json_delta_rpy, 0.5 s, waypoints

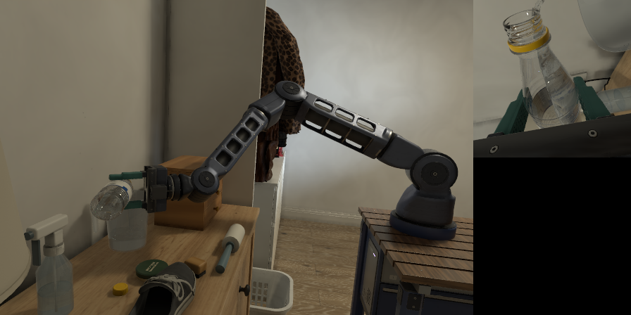R 1009 406 191, 77 64 1, 0 2 -100, 58. Camera 604 1069 406, 17 -97 -16, -98 -18 6

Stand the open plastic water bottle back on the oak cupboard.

{"arm": {"position": {"x": -0.5, "y": 0.2, "z": -11.4}, "rotation": {"roll": -19.7, "pitch": -6.9, "yaw": 1.3}, "grip": 0.49}}
